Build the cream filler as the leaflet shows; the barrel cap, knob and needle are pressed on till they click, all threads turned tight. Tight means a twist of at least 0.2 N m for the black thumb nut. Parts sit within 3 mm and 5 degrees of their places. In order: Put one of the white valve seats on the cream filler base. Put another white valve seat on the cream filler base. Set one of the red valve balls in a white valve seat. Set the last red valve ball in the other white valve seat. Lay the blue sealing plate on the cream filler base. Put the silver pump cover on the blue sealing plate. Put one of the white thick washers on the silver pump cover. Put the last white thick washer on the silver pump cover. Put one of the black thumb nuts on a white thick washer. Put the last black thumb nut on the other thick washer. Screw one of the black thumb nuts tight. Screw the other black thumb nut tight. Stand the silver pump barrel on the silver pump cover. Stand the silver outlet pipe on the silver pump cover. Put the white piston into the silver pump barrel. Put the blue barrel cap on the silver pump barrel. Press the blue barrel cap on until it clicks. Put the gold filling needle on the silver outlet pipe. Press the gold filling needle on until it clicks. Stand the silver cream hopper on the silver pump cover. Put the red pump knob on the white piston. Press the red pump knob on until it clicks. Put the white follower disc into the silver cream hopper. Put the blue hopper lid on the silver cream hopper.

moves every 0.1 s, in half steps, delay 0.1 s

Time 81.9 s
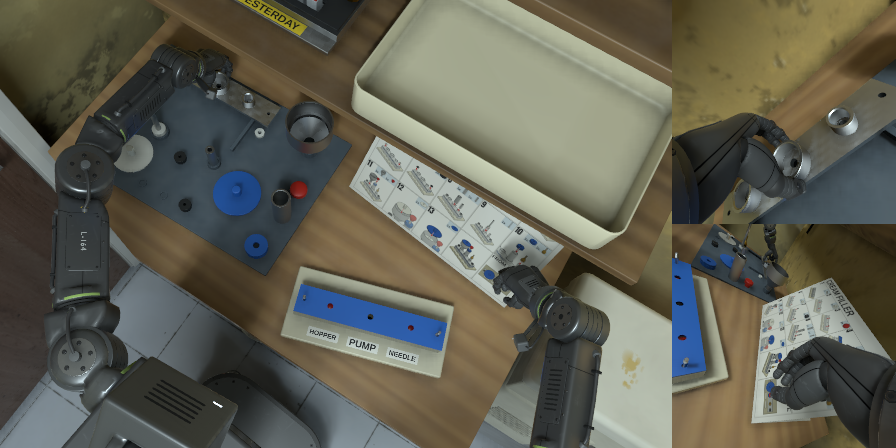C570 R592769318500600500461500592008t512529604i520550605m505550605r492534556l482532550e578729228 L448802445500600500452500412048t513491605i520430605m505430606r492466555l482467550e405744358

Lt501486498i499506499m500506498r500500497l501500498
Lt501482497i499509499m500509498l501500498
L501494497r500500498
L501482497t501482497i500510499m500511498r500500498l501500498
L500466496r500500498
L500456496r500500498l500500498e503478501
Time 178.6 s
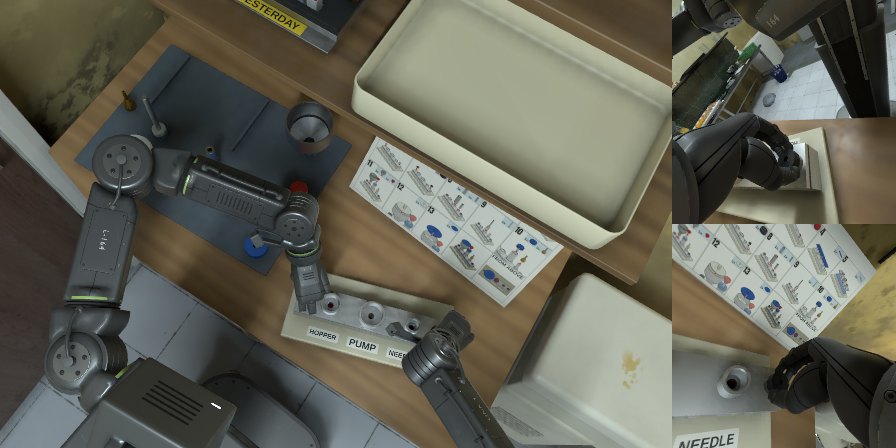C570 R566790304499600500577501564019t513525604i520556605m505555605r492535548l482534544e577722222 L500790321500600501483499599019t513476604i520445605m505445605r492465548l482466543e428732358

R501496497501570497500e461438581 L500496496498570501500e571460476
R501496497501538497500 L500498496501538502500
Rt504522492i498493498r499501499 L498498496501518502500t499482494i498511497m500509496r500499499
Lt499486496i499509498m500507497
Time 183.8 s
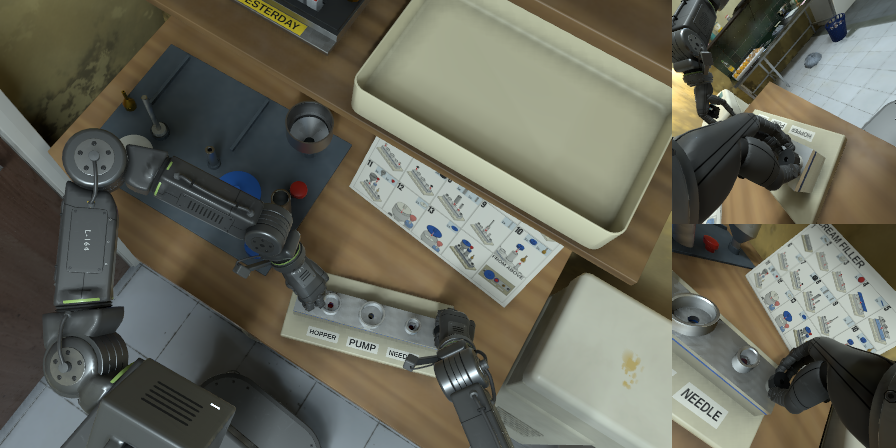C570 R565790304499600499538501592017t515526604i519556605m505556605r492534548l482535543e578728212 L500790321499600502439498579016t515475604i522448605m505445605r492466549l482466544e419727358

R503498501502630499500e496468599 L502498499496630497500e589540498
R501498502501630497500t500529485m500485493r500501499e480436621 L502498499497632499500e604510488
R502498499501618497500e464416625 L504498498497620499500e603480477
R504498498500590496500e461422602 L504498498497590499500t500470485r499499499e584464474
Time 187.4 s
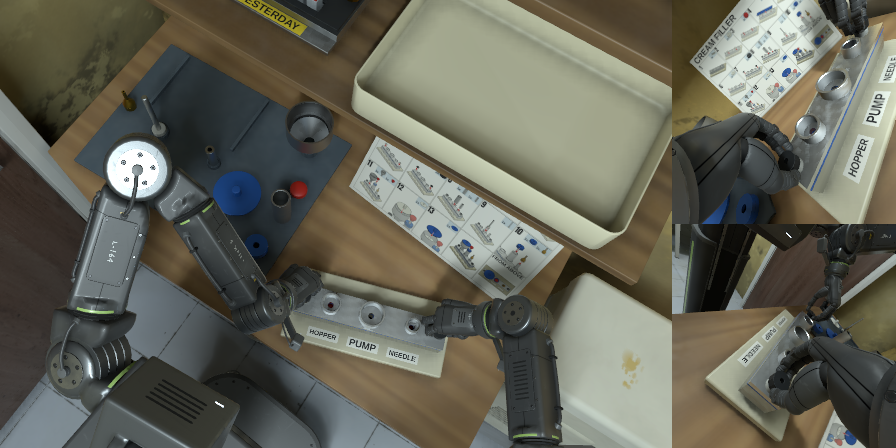C570 R567790304499600500403499523018t513527603i519558605m504557604r492534552l483534546e579735230 L501790320500600500431500428024t512481604i520446605m505444606r492466556l482467550e437707348

R496498497501602497500r499500498l500500498 L493498499500602500500t502481495i499507497m499509496r500500498l501500499
R496498497501622497500t504529486r500500498e501484407 L495500498500622500500t503470489i498513495m499515494r500500497l501500498
R496498497502620499500 L496498500500620500500t503469486i498516493m499517492e417516514
R496496497503604501500r500501498l500501498 L497498499499604498500i497517494m500518492r500500497l501500498
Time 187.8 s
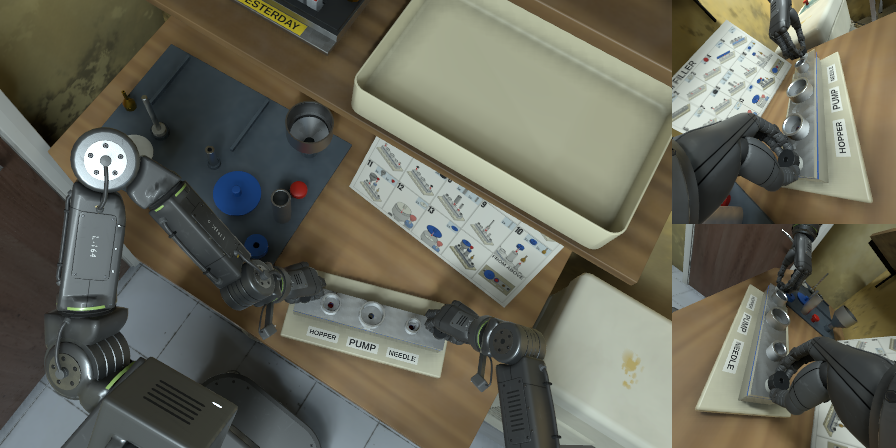C570 R566790304501600499427501569018t513526603i520557605m506557604r492534550l482534545e579734219 L500790320498600500404498473017t514475603i520446605m505445605r492466554l482467548e426708351

R497498499504588503500 L497498499499588498500t501471487m500519492l500500498
R497496499504578503500 L498498501499576498500r500500498e502466483
R497498499503574501500 L501498502501572497500i498518493r500500498l500500498e496508505
R496498500502574499500r500501499l500501500e498494488 L501498502500574496500e478570532
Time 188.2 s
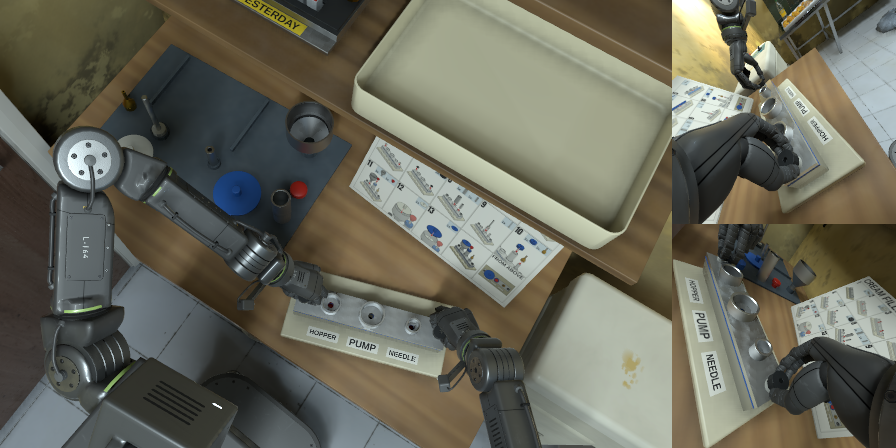C570 R566790304500600500476500597018t514527603i520558605m506557604r492535548l482535543e578730209 L500790320498600501404498528017t514475604i518446605m505445605r492467551l482467546e420706350

R496498502500576500500 L499498503498578496500t501470486i499517493m500517492r500500498l500499498
R496498502500586500500 L499498503497586499500
R498498501500602500500 L498498501497602499500
R498498501502618499500 L500498500497618499500t499470486r500499499l500499499e547590520
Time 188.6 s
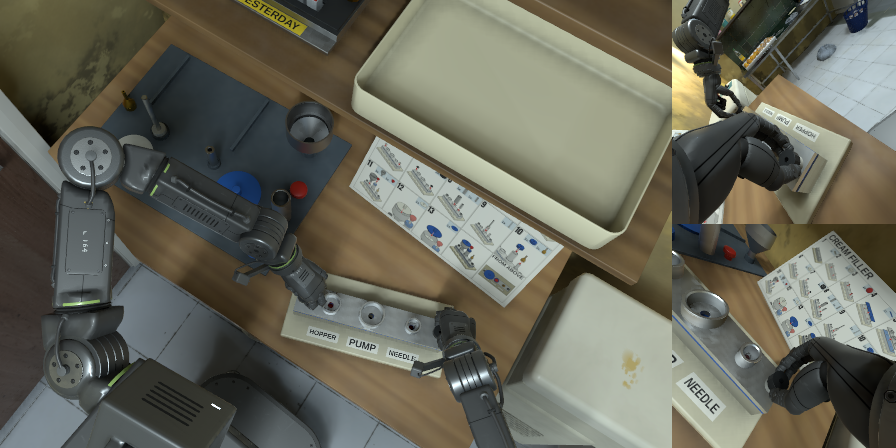C570 R566790303500600499524501597018t513526603i520557605m506557604r492536547l482535543e578729210 L500790321499600502428498569017t515476604i520447605m506446605r492467549l482466544e418722357

R499498503502628499500 L500498500497628499500
R499498503502630499500e493462603 L500498500497630499500e592538499
R499498503502630499500e478430625 L500498500497632499500e603514486
R501498502502616499500e463412623 L502498499497618499500t499470486i497516494r499499499e602484478
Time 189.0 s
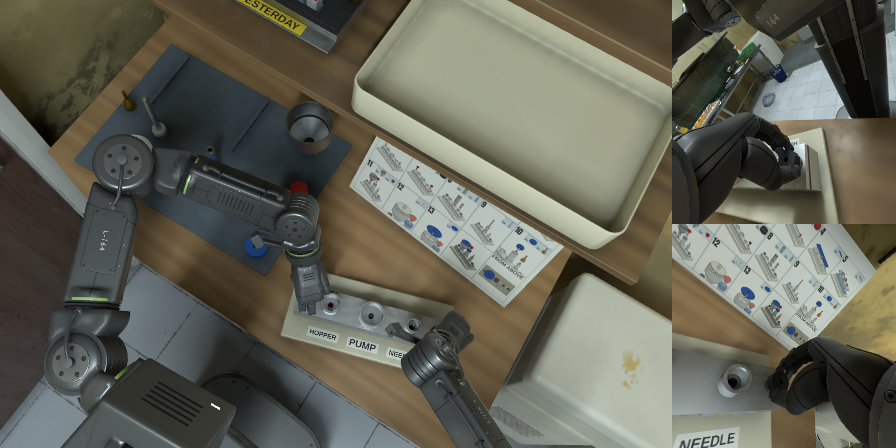C570 R565790304499600500582501557018t513526604i520557605m506556604r492536547l482535543e577724224 L500790321500600501492499600017t515476604i520447605m506445605r492466548l482465543e431731357

R501498502501586497500e460420600 L502498499498588501500e580472476
R503496501501554497500 L501498497498554501500e555472480
Re480470535
R504496498500512500500 L501498497
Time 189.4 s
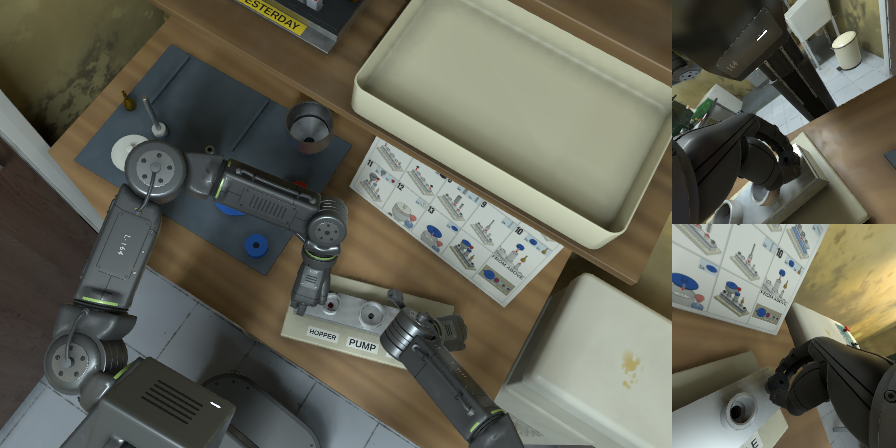C570 R565790304501600500598499521018t512525604i519556605m506556604r492536547l482535543e572714237 L500790321500600500532500595017t515476604i520447605m506446605r491465547l482465543e441727354

hold
Rt506531485m499487495 Lt498470486r500499499
hold
Rt505526489i499489496m499490496 Lt497475490i498513496m499514494
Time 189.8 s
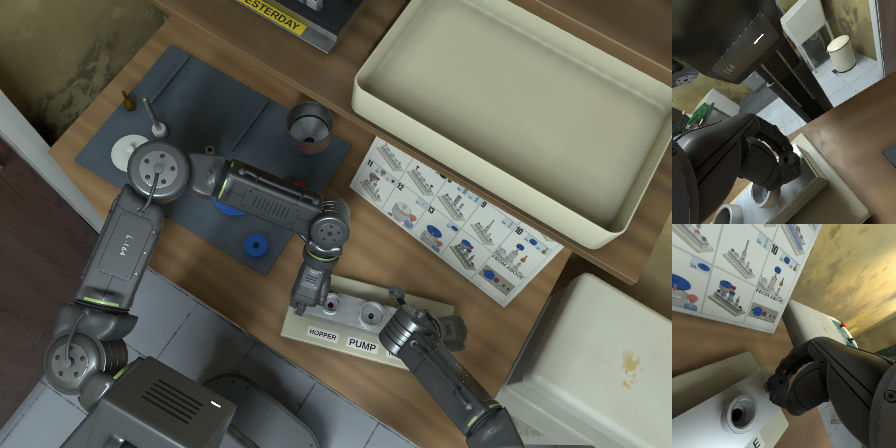C570 R565790304501600500598499519018t513525604i519556605m506555604r492536547l482535543e572713237 L500790321500600500533500594017t514476604i520447605m506445605r491464547l482465543e441726354

R502498499500502500500t501510497i500495499m500496498 L501498497500502500500t499490497i500505498m500506498
Rt499500500i500501500m500501500e493488508 Lt501500500i500499500m500499500r500501500e508490494
R502498499500492500500t499499500m501502500e490480503 L501498497500494500500t500501500i500499500
R502498499500478500500t499499500i499502500m500502500e494482489 L501498497502478499500t500501500i499498500m500498500
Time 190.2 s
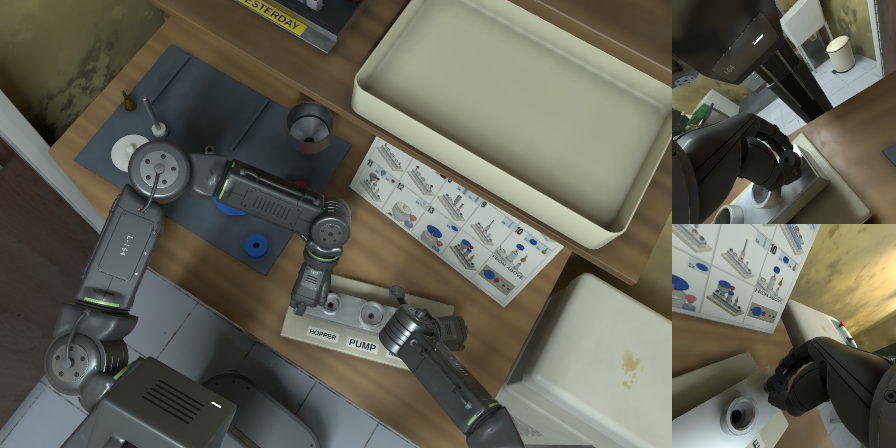C570 R566790304501600500598499519023t512521604i520557605m506556604r492536547l482535543e571711238 L500790321500600500533500594021t515478604i520445605m506444606r491465547l482465543e442725354

R501500497499444503500t500500499i500503500m500503500 L499498498502444499500t499502500i499498500m500498500
R499500498499410503500t500498499i500504500m500504500e533542408 L499500498500410500500t499505500i500496500m500495500r500500501l500500501
R498500496499384503500i500502500m500502500e546586376 L497500499500384500500t498505500i500495500r500502502l500501503
R498498496500374500500e540604370 L499498498500374500500t498503500i500496500r500501505l500501502e406480511
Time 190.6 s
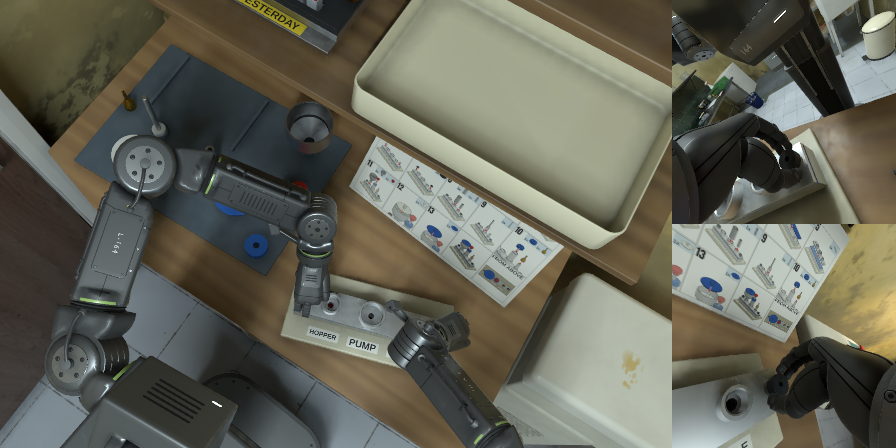C570 R566790304499600499581501558028t512520603i520560605m506560604r492536547l482535543e575716226 L500790321500600501491499600029t514482604i520440605m506439606r491466548l482465544e432723356

R502498495502370499500t500498500r500499503l500500502e526596382 L496498497500370500500i500498500l501501504
R502498495504372498500t500498501m500501500l500498504 L496498497499372498500l500500503e433446488
R504496498504388500500i500501500m500501501r500497504l501497504 L496496497498390496500i500501500r500500502
R503494501505408502500r500499505l501498504 L498496496498410496500r500500502l500500501e488422468
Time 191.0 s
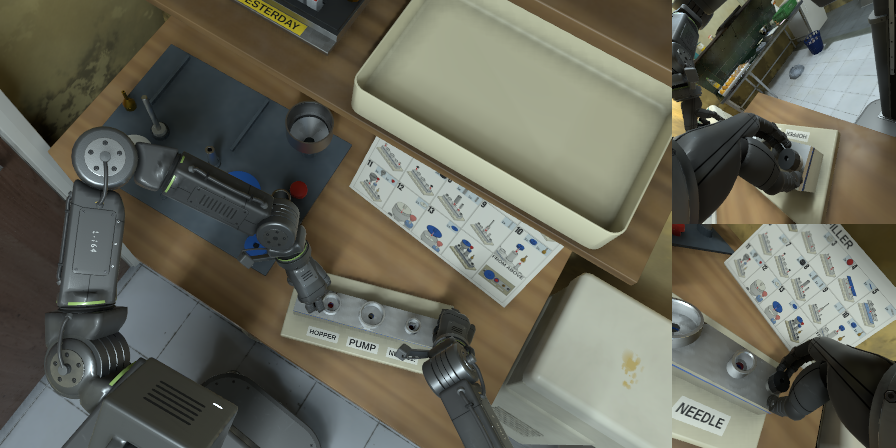C570 R566790304500600498523502597031t512517604i519561605m506561605r492534551l482533546e578728210 L500790321499600502427498568032t513483604i520438605m506438606r491466553l482466548e420714354

R501494502505422502500 L500496496498424496500l500500501
R501496502504432500500 L499498498499432498500m499500500r500500502e551380426
R500498500503444501500r500500502l500500501e504522503 L497498499498444501500e546406437
R500498500503456501500l500500501 L496500497496456502500
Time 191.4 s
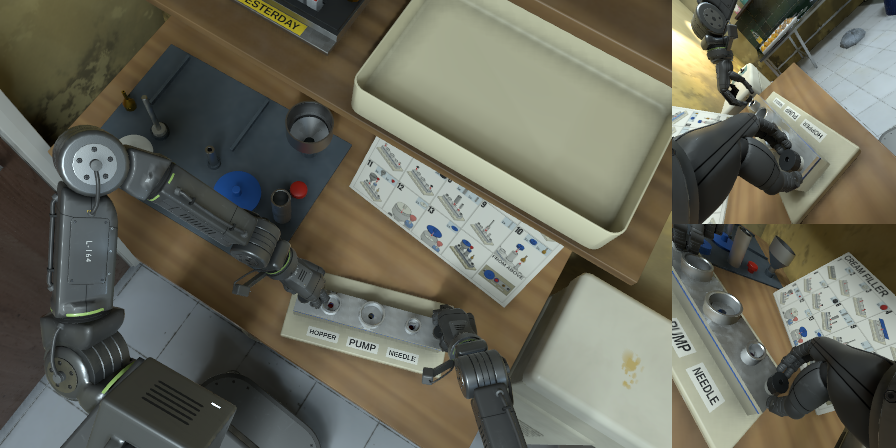C570 R566790304500600500482500598031t512517604i519561605m506561605r492534555l482533549e578730209 L500790321500600501406499534031t513483604i520439605m505439605r492466555l481466549e425697344

R498498501502464499500 L496500497498464501500l501501501
R496498500500466500500 L497500499499466498500
R496498500500468500500 L496498502501466497500
R497498499500468500500 L500498500501468497500
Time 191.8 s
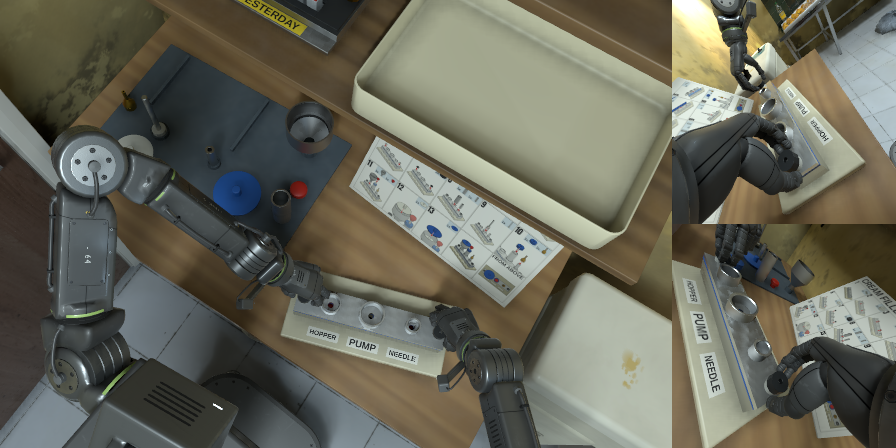C570 R566790304500600500463500593031t512517604i519561605m506561605r492534556l482533550e578733210 L500790320499600500401499515031t513483604i520439605m505439606r492466555l482467550e422702348

R499500498500468500500 L502498499502468499500
R499498498500466500500 L501498497500466500500
R499500498500444500500 L499498498500442500500
R497500499500414500500t501502500i500499500m500498500 L497500499500412500500t500499500i500502500m500502500e538530512
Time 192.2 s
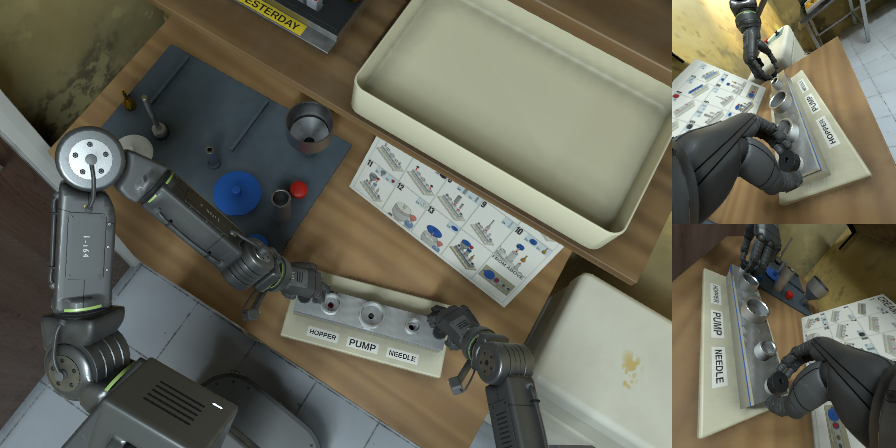C570 R566790304500600500444500583031t512517604i519561605m506561605r492534556l482533550e579734213 L500790320499600500400499493031t513483604i520439605m505439606r492466555l482467550e421708351

R498500501500388500500t501503500 L498498501499388498500t500497500
R498498501500376500500t501513497i500495499m499494498r500500498l500500499e497510601 L500498500501378497500t501487498i500506499m500506498r500500499l500500499e597504487
R498498501501396502500t502522494i499490498m499489496l500500498e494498591 L501498497501398497500t500497500i500504500m500504500r500500501l500500501e595486475
R497496499501428502500t503529488i499485496m499485494r500500497l501500498 L498498496502428499500i500505500m500505500l500500501e578470468
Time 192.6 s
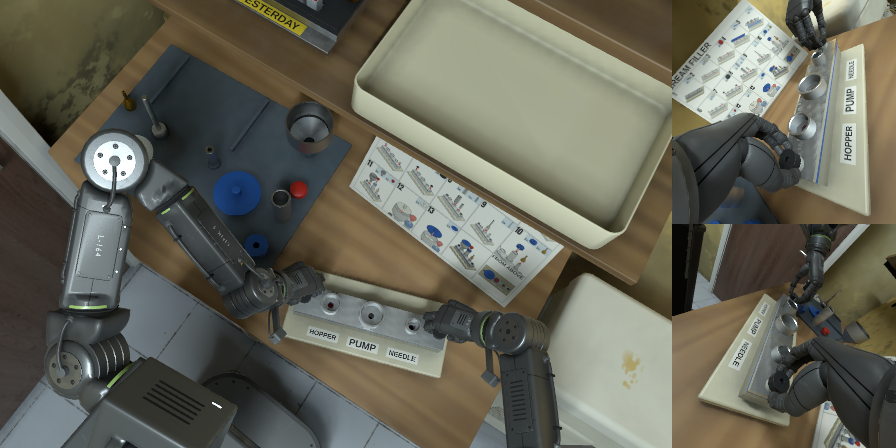C570 R566790304500600499406500533020t513526603i519559605m505557604r492534554l482533549e579736227 L500790321500600499424499435022t512478604i520443605m505443605r492467555l482467549e433710351

R496496497502468499500t503527488i499484495m500486494l501501498e494484532 L498498496502468499500t501497500i500501500m500501500r500499500
R495496496502500499500t503528488i498483495m500484494r500500498l501501498 L496498497503500501500t502482495i499507498m500506497r500500498l500500498
R495496496499534498500t503528487r500500498l500500498 L496498497502534499500t503474491i499510496m500509495
R495496496500562500500i498483495r500500498l500500498 L496498497500562500500m500510496r500500497l501500498
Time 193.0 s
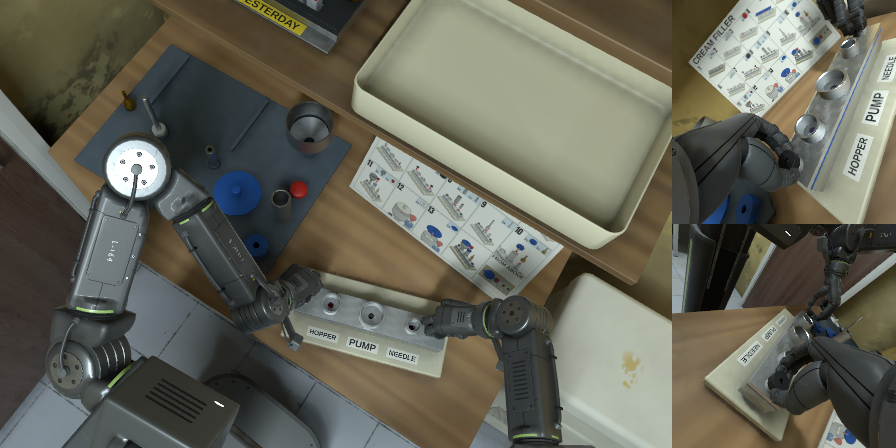C570 R566790304499600500403499525018t512526603i519557605m505556605r492534552l483534546e579734229 L500790320500600500429500429019t512476604i520445605m505444604r492466554l482467549e436707349

R498498496500580500500t505529486r500500498l500500498 L497498499500580500500t503476491i498512496m500511496l501499498
R498498496500590500500 L497498499500588500500r500500498
R498498496500592500500t507529486i497485495m499484493r500501498l500501498 L497498499500590500500r500500498l500500498
R499498498502592499500 L497498499500590500500r500500498l500500498e439516512
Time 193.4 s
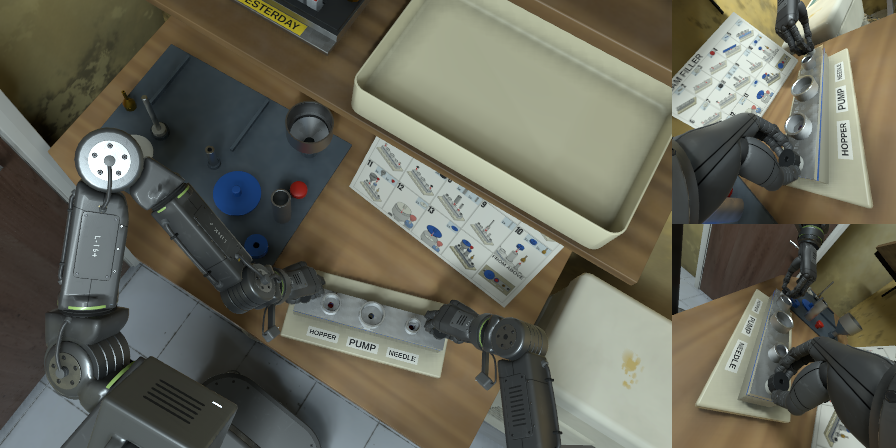C570 R566790304500600499425500566017t510526603i520556605m505556605r492534549l482534544e579734218 L500790321499600500405499469018t515476604i520445605m505445605r492466552l482466547e424709351

R497498499503578501500 L499498498499576498500e452524512
R497498499503558501500 L499498498501556497500t499475490i498514496m500513495r500500498l500500498e466528513
R497498499503534501500t507529486i498484494r499501499l500501499 L499498498501532497500t497478492i499512497m500511496r500500498
Lt497477490i499513496m500511495r500499498l500499498
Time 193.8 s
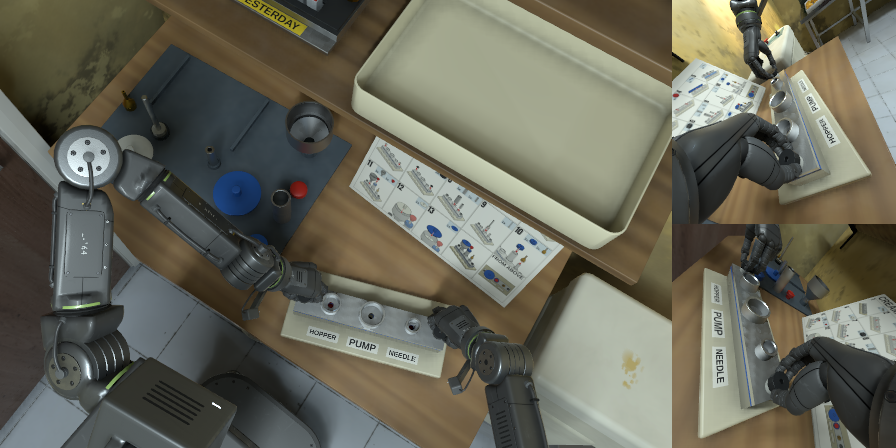C570 R566790304500600500454500589017t511526603i520557605m504555605r492535548l482535543e579732211 L500790321500600500400500505017t517475604i519445605m505445605r492466549l482466544e418712353

L499498498500506500500t497473488i499514495m500513494
R499496498500502500500 Lt497470486i498515494m500514493r500499499
Lt498469485i498515494m500515493r500499499
Lt497469485
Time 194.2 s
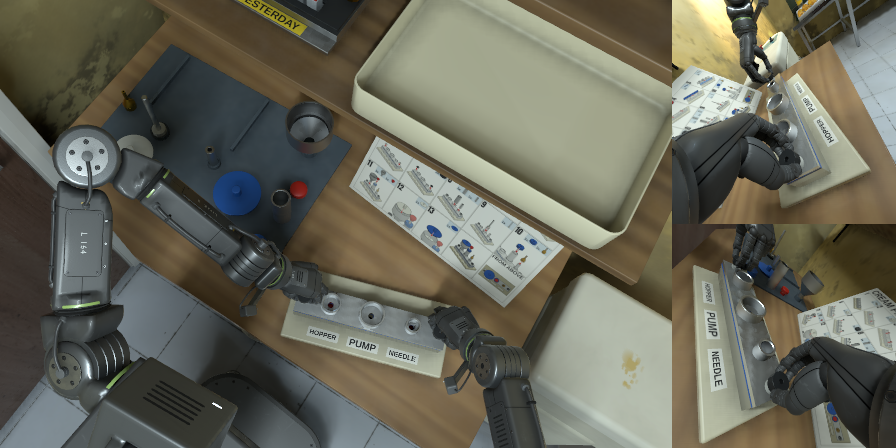C570 R566790304500600500456500590017t512526603i520557605m504555605r491535547l482535542e579732211 L500790321500600500400500507016t517475604i520446605m505445604r492465548l482465543e418712353

R497498499500504500500 L499498498500504500500e497508504
R497498499500514500500 L499498498500514500500e494514505
R497498499500526500500 L497498499500530500500
R497498499500542500500 L497498499500554500500e495510503
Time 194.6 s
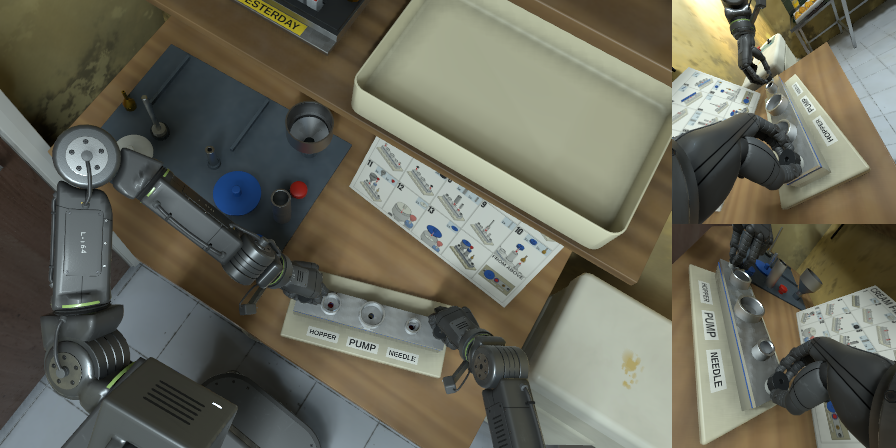C570 R566790304500600500461500592017t512526603i520557605m504555605r491535547l482535542e578732210 L500790321499600500401499514016t516475604i521447605m506445604r492465547l482465543e417714354

R497498499500554500500 L499498498500576500500e491548516
R497498499500566500500e497490490 L499498498499578498500
R497498499500576500500 L499498498498564496500t496469485r499499499
R497498499500586500500 L499498498498542496500
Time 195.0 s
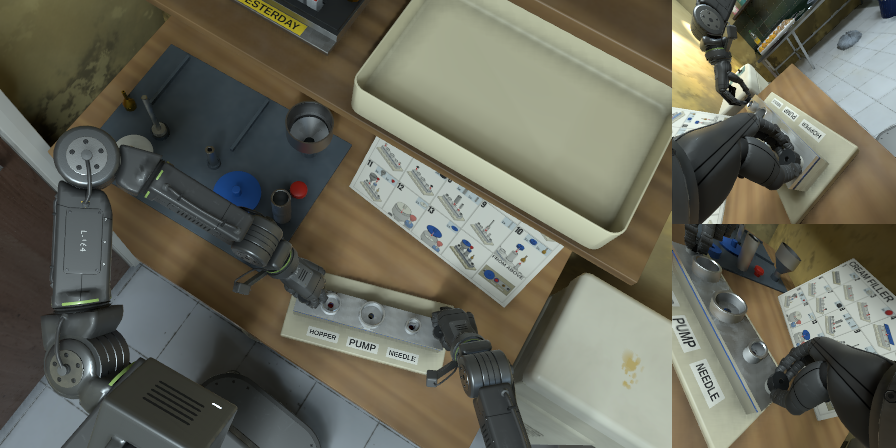C570 R566790304500600500495500600017t511526603i520556605m504555605r491535547l482535542e578730208 L500790321499600500414499551016t517475604i521446605m506445605r492465547l482465543e415721356

R500498500502590499500 L499498498499524498500
R500496500502582499500
R500496500502564499500 Lt495469485i497514495
R501496502502542499500t509530486r500501499
